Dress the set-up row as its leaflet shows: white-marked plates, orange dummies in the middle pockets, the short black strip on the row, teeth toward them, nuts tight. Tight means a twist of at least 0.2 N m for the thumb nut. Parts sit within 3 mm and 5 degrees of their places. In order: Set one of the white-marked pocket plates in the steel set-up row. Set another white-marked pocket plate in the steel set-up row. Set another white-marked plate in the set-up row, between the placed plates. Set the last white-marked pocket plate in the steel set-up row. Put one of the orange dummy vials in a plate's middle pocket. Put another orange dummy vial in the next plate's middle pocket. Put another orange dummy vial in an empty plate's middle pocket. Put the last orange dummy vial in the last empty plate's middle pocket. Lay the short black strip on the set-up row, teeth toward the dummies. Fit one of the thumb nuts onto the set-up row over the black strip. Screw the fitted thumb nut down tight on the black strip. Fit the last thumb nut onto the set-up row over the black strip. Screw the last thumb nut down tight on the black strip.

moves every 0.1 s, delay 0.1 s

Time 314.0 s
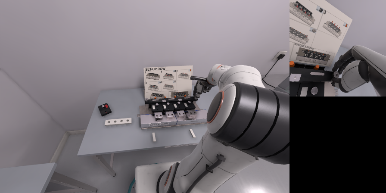C542 R599628393500600500535500594019t521545677i534584679m509587678r486557593l469556584e542535274 E494542

R499499498500507500500t502523492i498490496m499489495r500500496
R499499497500514500500t502521493m499490496r500500496l501501496
R498499497500518499500t502521493i498489496m500489495r500500496
R497499497500519499500t503523492i497487495m500486494r500501496l501501497
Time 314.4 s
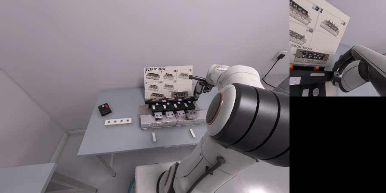C542 R599628392499600500544500590015t521549676i534584678m508586678r486557589l470557580e541535273 E494542

R498499497500518500500t505525491i497486495m500484493r500501496l500501497
R498499497499518500500t507526491i497485495m499482493r500501496l500501497
R499499498499518500500m499481492r500501496l500501497
R499499498499517500500r499501497l500501497
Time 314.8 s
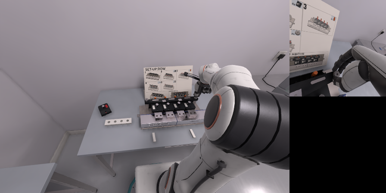C542 R598628392499600501567500574014t518551675i535583678m509589678r486558584l470558576e540535272 E494542

R500499498499515500500
R500499497499513500500t511525491m498479491r499502498l500501498
R499499497499511500500
R499500497499510500500
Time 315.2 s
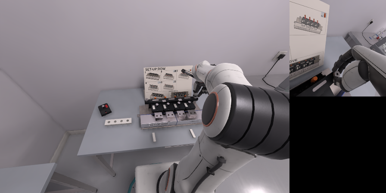C542 R598628392500600501582500558013t516551675i535582678m509589679r486559581l469559573e540535275 E494542

R499499497499510500500t513526491r500502499
R499499497499509500500
R499499498499508500500t514525491i495485494
R499499498499507500500
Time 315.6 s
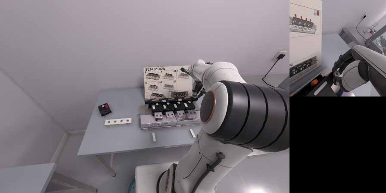C542 R598628392500600501588500547012t516552675i535583678m507588678r486561579l469560572e540536277 E494542

R499499498500507500500
R499499498500506500500t515526491i496484494
R500500497499506501500
R500499497499506501500t506525491
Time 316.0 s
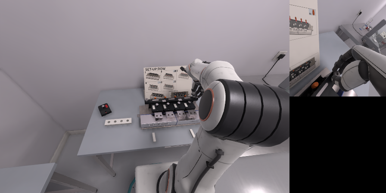C542 R598628393501600501592499539012t523551676i534583678m507588678r486561579l469560572e540536279 E494542

hold
Rt498521492m501480491
Rt496520492
hold
Rt494520492
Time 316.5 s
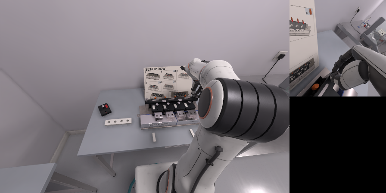C542 R598628393500600500594500535009t530554675i534581677m509588678r486561579l469560572e541536280 E494542

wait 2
Rt493520492i497487495m499481491
hold
Rt491498499i500506500m500502500
Rt491490499i499506500m502507500
Rt492490498i498506500m503507499
R500500497t496488499i498506500m504506499
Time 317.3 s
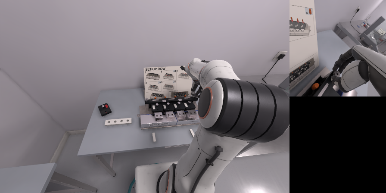C542 R598628393500600500594500534020t522548674i534587677m509593678r486561579l469560572e541536280 E494542

Rt499496500i499506499m501501500
Rt500501501i502506500m499497501
Rt500505501i504505499m497495501
Rt498503501i500501500m497497500
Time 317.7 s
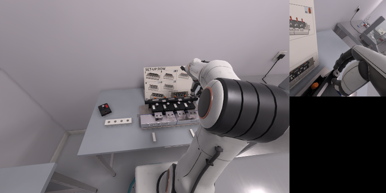C542 R598628392500600500594500534030t521543674i534594677m510594679r486561579l469560572e541536280 E494542

Rt497500501i497499500m497500499
Rt497498501i496497501
Ri497498501m498501500
hold
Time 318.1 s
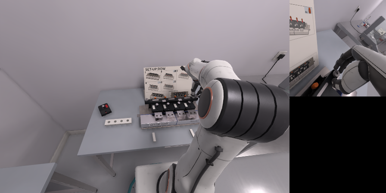C542 R598628392500600500594500534029t518543676i532594677m507593678r486561579l469560572e541536280 E494542

Rt499499500
Rt504498501i503499500m503499500r500496515l501496513
R502498500t504501500i503500500m503499499r500496514l501496512
R504498500500499500500t504499501i502499500m503499500r500497512l501497510
R503498500500490500500r500500503
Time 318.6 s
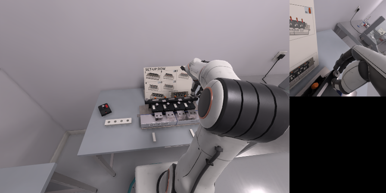C542 R598628392500600500594500534029t520542676i533593678m508592678r486557591l470556582e541536280 E494542

R501499500500479500500
R500499499500475500500
R500499498501474500500
R500499498501474500500
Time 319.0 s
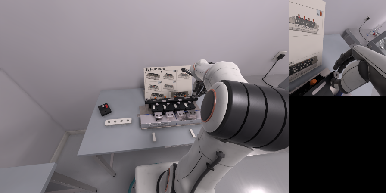C542 R599628393500600499582501557029t522541677i533592678m509592678r486557594l470555584e541536277 E494542

R500498498501475500500
R501498499501478500500
R501498499501479500500
R501499499501479501500
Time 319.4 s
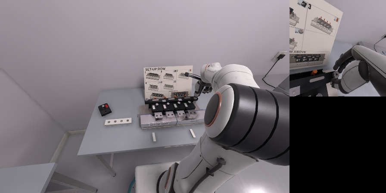C542 R599628392500600499556501583029t522541677i533592678m509592678r486557594l470555584e541535273 E494542

R501499499501483501500
R500499500501491501500
hold
hold
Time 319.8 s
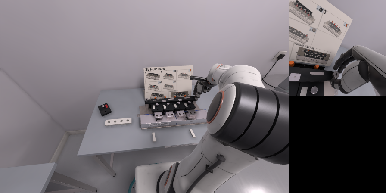C542 R599627392500600499534501594029t522541677i533592678m509592678r486557594l470555584e542535274 E494542

hold
R500500499t500505500i500495500m500494500
R501501499
Rt500505500i500495500m500494500
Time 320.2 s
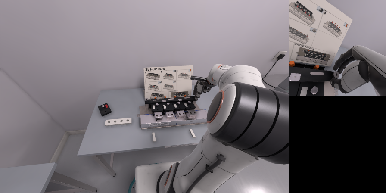C542 R599628392500600500534500594024t522544677i533590678m509589678r486557594l470555584e542535274 E494542

Rt500505500i500495500m500494500
Rt499500500i500495500m499499500
Rt500502499i500499500m499498499
Rt501514496i499495498m499493497r500500498l500500498
R499500499500502500500t502525492i498491496m500488495r500500496l501500496
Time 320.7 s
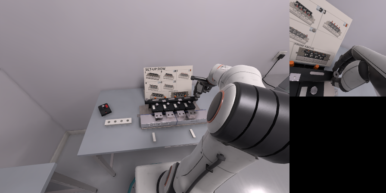C542 R599628392500600500534500594019t522545677i534585679m509586679r486557594l470555584e542535274 E494542

R499500498500508500500i498490496r500500496
R498500498500514500500r500500496l501501496
R497499497500517500500t503524492i498488496m499487494r500500496l501501496
R497499497500518499500t505527490i498487495m499485493r500501496
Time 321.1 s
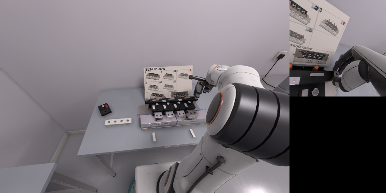C542 R599628392499600500545500589016t520548676i533585678m509586678r486557589l470556580e541535273 E494542

R497500497500519499500t506529489i497485495m499482492r500501496l500501497
R498499498499519500500t507528490m499481492r500501496l500501497
R498499498499518500500t508527490m499480491r500501496l500501497
R498499498499516500500t509527490i497485495r499501496l500501497
